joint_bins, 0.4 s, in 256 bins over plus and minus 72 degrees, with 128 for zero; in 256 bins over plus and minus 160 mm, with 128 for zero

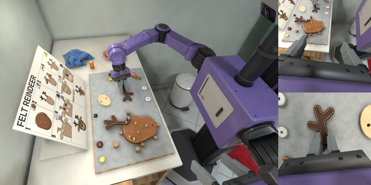R joints 99 60 83 99 83 101 -103, 495 -230 28, -12 34 -93, 95 32 -1, 18. L joints 148 110 74 133 111 103 -79, 303 254 239, 17 -82 -55, -98 -9 -18, 94. Torso joints 582. Base. Camera 539 332 661, -15 -63 -76, -98 17 6

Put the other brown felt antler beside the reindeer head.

132 126 129 128 128 133 131 0 128 128 128 128 128 128 128 255 128 128 128 128
